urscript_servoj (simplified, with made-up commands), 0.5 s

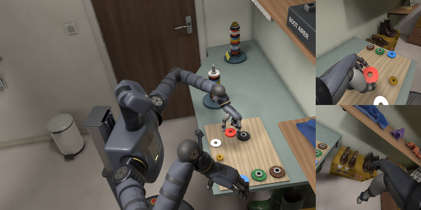R joints 112 60 -62 109 -92 106 -133, 460 -279 387, 0 0 -100, 100 0 0, 96, tips 15 -12 123, 21 106 124, 4 106 125, -13 107 122, -28 104 102. L joints 60 82 -60 120 99 -49 26, 453 245 127, -16 -46 -87, -96 29 2, 34, tips 15 -12 124, 15 -78 125, 6 -44 64, -10 -41 57, -21 -41 52. Torso joints 605. Camera 511 -873 1256, -28 73 -62, 96 21 -18
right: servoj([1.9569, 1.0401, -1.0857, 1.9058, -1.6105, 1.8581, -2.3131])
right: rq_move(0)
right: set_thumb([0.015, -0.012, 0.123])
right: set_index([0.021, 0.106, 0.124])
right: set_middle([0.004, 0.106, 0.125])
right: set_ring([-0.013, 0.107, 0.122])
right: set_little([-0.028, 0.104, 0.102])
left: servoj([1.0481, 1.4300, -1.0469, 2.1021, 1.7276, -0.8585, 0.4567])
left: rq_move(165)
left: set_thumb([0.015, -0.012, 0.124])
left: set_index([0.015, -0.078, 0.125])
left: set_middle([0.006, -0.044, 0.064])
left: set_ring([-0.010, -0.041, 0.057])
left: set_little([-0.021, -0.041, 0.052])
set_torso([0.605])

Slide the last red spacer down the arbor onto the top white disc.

right: servoj([1.9560, 1.0410, -1.0860, 1.9076, -1.6114, 1.8573, -2.3127])
left: servoj([1.1405, 1.7647, -1.0252, 2.0809, 1.9752, -0.9015, 0.3750])
left: rq_move(204)
left: set_thumb([0.016, -0.026, 0.123])
left: set_index([0.016, -0.065, 0.124])
left: set_middle([0.006, -0.045, 0.063])
left: set_ring([-0.010, -0.043, 0.055])
left: set_little([-0.021, -0.042, 0.051])
